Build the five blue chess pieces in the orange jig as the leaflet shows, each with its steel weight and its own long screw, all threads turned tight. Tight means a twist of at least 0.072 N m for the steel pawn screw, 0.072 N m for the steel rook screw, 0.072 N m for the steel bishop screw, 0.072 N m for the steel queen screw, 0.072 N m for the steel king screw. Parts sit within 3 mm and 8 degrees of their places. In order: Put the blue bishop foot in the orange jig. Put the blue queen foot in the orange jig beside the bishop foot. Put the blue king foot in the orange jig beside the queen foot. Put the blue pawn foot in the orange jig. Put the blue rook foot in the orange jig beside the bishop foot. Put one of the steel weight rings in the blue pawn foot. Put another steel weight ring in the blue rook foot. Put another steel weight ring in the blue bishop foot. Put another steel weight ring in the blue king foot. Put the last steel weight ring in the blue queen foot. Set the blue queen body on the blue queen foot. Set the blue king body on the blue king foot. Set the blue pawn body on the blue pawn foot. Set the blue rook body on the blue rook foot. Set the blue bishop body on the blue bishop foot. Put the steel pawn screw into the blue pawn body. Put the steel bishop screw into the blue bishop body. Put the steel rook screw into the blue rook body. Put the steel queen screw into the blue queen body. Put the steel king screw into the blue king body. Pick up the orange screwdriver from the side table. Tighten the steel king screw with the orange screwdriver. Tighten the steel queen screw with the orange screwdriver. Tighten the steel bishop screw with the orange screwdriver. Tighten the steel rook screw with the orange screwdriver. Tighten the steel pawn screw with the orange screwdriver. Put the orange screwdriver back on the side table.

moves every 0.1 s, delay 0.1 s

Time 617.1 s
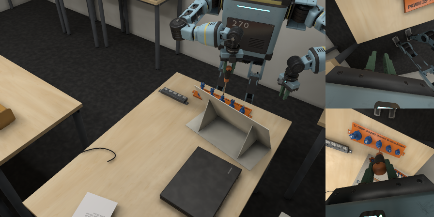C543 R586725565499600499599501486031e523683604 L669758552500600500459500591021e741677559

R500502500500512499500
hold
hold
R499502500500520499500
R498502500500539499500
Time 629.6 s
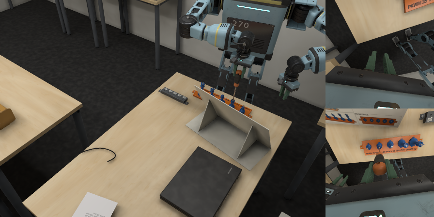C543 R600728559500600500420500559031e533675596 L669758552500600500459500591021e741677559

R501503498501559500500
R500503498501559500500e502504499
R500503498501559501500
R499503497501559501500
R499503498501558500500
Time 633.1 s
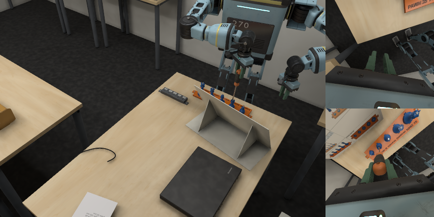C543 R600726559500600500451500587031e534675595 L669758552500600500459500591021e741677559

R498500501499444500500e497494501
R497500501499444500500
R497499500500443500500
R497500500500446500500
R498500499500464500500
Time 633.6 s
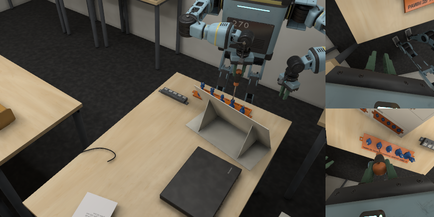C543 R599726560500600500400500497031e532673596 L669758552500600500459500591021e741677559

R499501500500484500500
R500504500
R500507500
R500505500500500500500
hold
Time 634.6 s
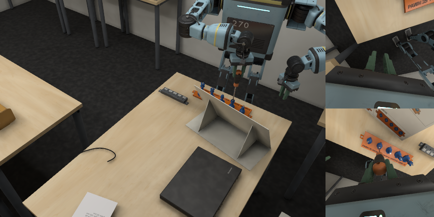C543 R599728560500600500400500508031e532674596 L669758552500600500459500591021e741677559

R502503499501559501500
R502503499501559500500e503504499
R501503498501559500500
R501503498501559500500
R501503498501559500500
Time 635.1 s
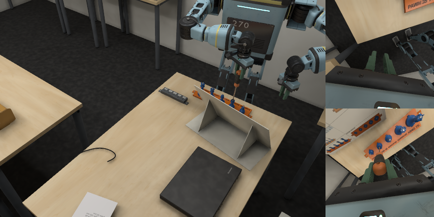C543 R600728559500600500462500593031e534677596 L669758552500600500459500591021e741677559

R500503497501559501500e503504499
R499503497501559500500
R498503498501559500500
R498503498501559500500e501506500
R498503498501559500500
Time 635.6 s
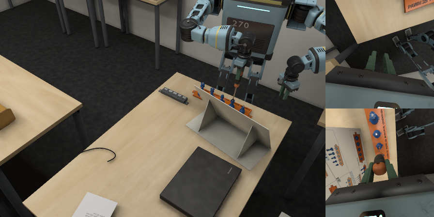C543 R600728557500600499566500575031e535680596 L669758552500600500459500591021e741678559

R497503499502559500500
R497503499501559500500
R497503500501559500500e500506502
R497503501501559500500
R497503501501559499500
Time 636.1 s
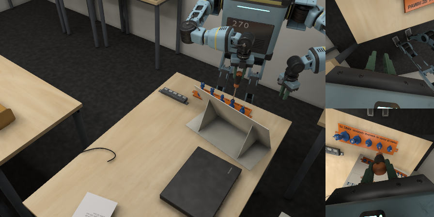C543 R599728557499600500597500474031e535683596 L669758552500600500459500591021e741678559

R497503502501559499500
R498502502501559500500e500509503
R498502502501556500500
R499499502501533500500e498497500
R500495501500504500500e496485498
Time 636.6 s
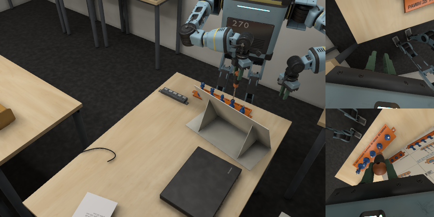C543 R597728558500600500527500404031e535688598 L669758552500600500459500591021e741677559

R501494499500475500500e497484497
R501497498500454500500e499489498
R502501498500446500500
R503499498499444500500
R503500500500444500500
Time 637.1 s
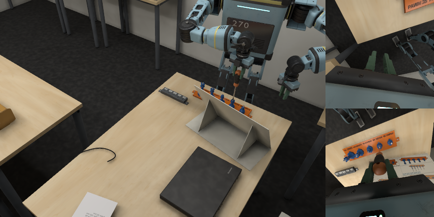C543 R598726557500600500581500442031e534681596 L669758552500600500459500591021e741677559

R503500500500444500500
R503500500500444500500e501492498
R502500500499443500500
R502500501499443500500
R502500502500444500500
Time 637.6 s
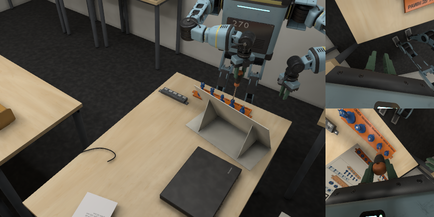C543 R600727557500600500590500544031e535678596 L669758552500600500459500591021e741677559

R502499503500443501500
R501500503499443501500e499493499
R500500503500444500500
R500500503500444500500
R499500502500444500500
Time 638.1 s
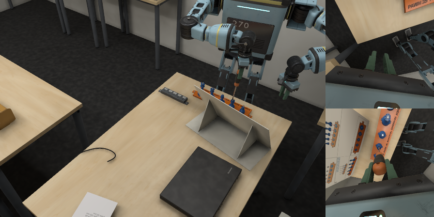C543 R600727558500600501503499600031e534676595 L669758552500600500459500591021e741678559

R499500502500443500500
R498500502499443500500e497494501
R498500502499444500500
R498500502500444500500
R497500501500443500500
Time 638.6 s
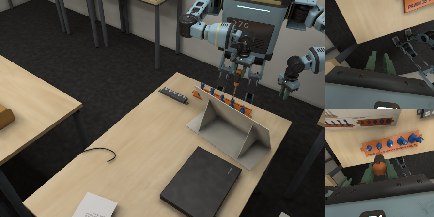C543 R599727559500600500413499550031e533674596 L669758552500600500459500591021e741677559

R497499500500443500500
R497500500500446500500e498495501
R498501499500464500500
R499501499500485500500
R500504500500496500500
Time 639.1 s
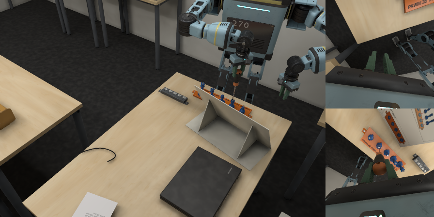C543 R598727559499600501406500466031e532672596 L669758552500600500459500591021e741677559

R501506500
R501506501
hold
R500506500500500499500
hold
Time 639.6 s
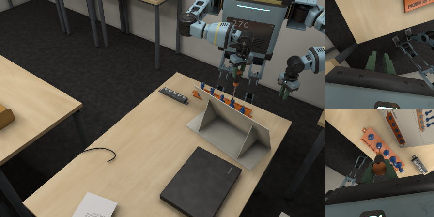C543 R598727560499600500407499464031e532672596 L669758552500600500459500591021e741677559

R500505500
R500496500
R500486500
R500486500
R500494500
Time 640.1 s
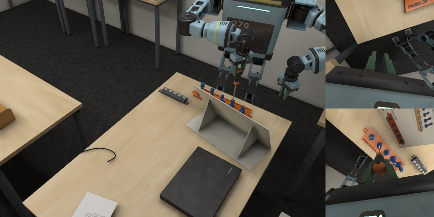C543 R598723559500600500407500464031e532671596 L669758552500600500459500591021e741677559

R500499500
hold
hold
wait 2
R501505499
R501510497500499500500
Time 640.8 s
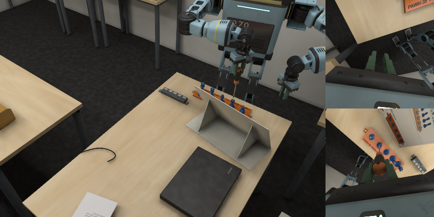C543 R598723559500600500407500464031e532670596 L669758552500600500459500591021e741677559

R501510498
R500507499
R500506500
R500507500
hold
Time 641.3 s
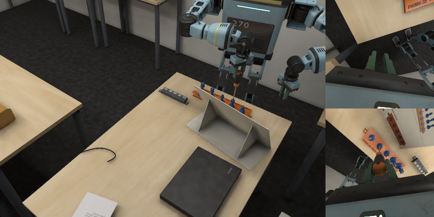C543 R599727559500600500407500463031e533673596 L669758552500600500459500591021e741677559

hold
hold
hold
R500500500
R500495501
R500494502
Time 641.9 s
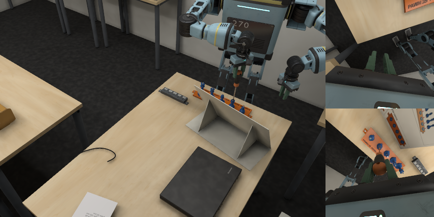C543 R599727559500600500407500463031e533673596 L669758552500600500459500591021e741677559

R500497503
R500502503
R500505501
R500506500
R500506500
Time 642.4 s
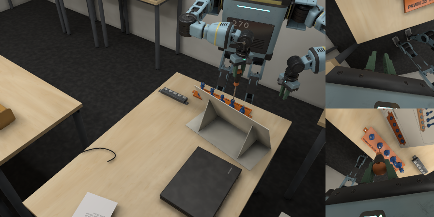C543 R599727560500600500407500464031e532673596 L669758552500600500459500591021e741677559

R500504500
R500503500
hold
hold
R501503501501524500500e500500499
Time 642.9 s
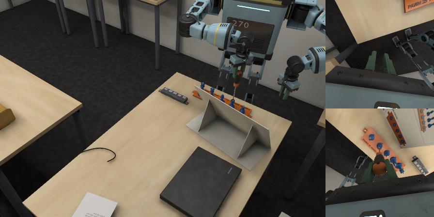C543 R599728559500600500407500464031e532673596 L669758552500600500459500591021e741677559

R502503501501547500500
R502503501501556500500
R502503500501558500500
R501503500501558500500e502504500
R501503500501558500500
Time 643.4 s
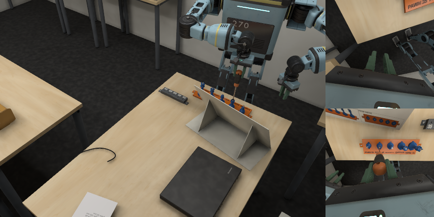C543 R600728559500600500413500550031e533675596 L669758552500600500459500591021e741678559

R501503499501559500500
R501503499502559500500
R500503498502559500500e503504499
R500503499502558500500
R499503499502558500500
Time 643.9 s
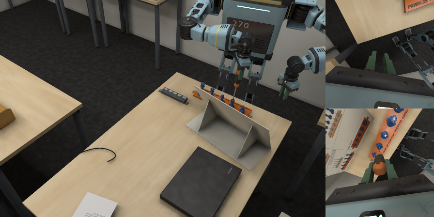C543 R600728558500600499506501600031e534677596 L669758552500600500459500591021e741678559

R499503499502558500500
R499503499502559500500e502505500
R499503499502559500500
R498503500502559499500
R498503501502558499500e500508501
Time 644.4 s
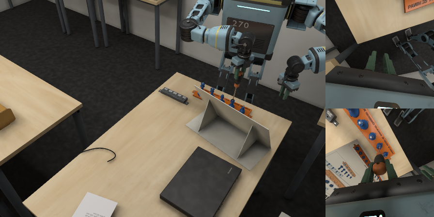C543 R600728557500600499592501539031e535680596 L669758552500600500459500591021e741677559

R498503501502558499500
R498503501502559499500
R498503501502558499500e500508503
R498503502502558499500
R498503502502559499500
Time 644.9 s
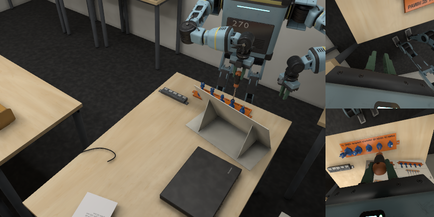C543 R598728557499600499577500436031e535684597 L669758552500600500459500591021e741677559

R499502503501556499500
R500499502501532499500e500503501
R500495501501503500500
R501495499500475500500
R502498499500454500500
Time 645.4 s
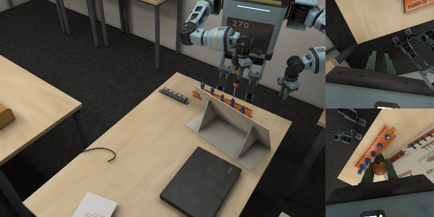C543 R598727558500600500534500406031e535686597 L669758552500600500459500591021e741677559

R502499499500446500500
R502499499499444500500
R502500499499444500500
R502500500500444500500e500491497
R502500500500443500500
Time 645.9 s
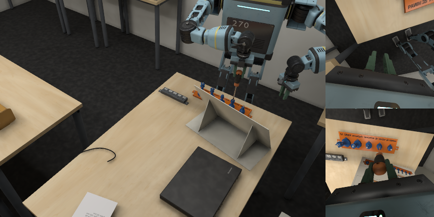C543 R599727557500600500598500481031e535683597 L669758552500600500459500591021e741677559

R502500501499443500500
R502500501499444500500
R501500502499444501500
R501500502499443501500e500492499
R501500502500443500500
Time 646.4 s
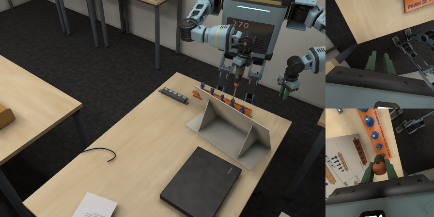C543 R600727558500600500562500578031e535679596 L669758552500600500459500591021e741678559

R501500502500444500500
R500500503500444500500
R499499502499443500500
R498500502499443500500e497493500
R498500502500444500500
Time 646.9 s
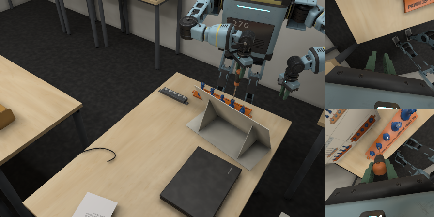C543 R600727559500600500460500592031e534677596 L669758552500600500459500591021e741677559

R498500501500444500500
R498500501499443500500
R498500501499444500500
R498500500499444500500
R498500499500446500500e499494500
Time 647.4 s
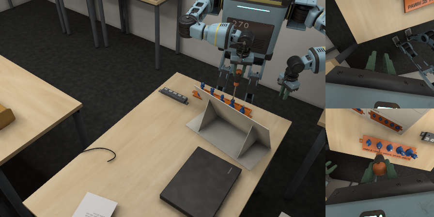C543 R599727560500600500400500508031e532674596 L669758552500600500459500591021e741678559

R499500499500464500500
R499501500500484500500
R500504501
R500506500
R500506500500500500500
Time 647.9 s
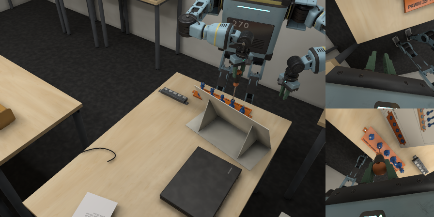C543 R598727560500600500407500464031e532673596 L669758552500600500459500591021e741678559

hold
hold
R500495500
R500486500
R500487500
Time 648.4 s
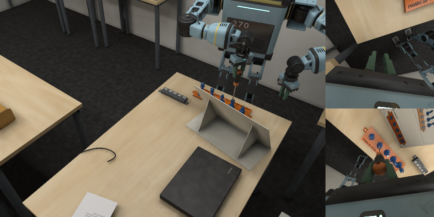C543 R598726560500600501407500464031e532673596 L669758552500600500459500591021e741678559

R500495500
hold
hold
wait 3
R501505499
R501509498499499500500
